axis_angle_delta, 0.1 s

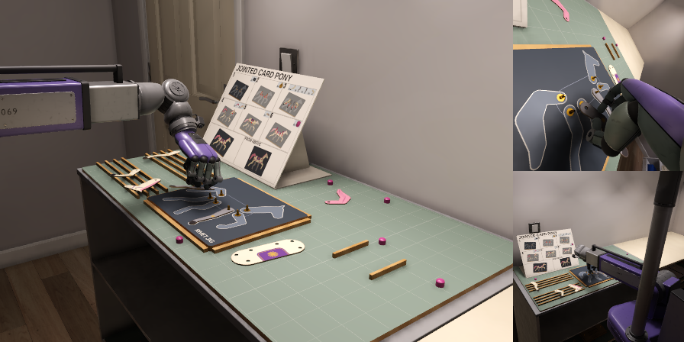R 623 50 52, -19 -13 -97, 46 -89 3, 0, tips 18 33 105, 19 60 105, 7 33 73, -8 28 67, -17 31 59. Base. Camera 326 -933 452, 38 86 -33, 91 -41 0

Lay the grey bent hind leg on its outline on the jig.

position: 0.7 -2.1 -0.5; rotation: -0.90 0.43 0.00 1.1; gripper: 0.0; thumb: -0.1 0.3 -0.2; index: 0.1 -0.6 -0.3; middle: 0.0 0.0 0.0; ring: 0.0 0.0 -0.2; little: 0.1 0.0 0.1
base: 0.0 0.0 0.0
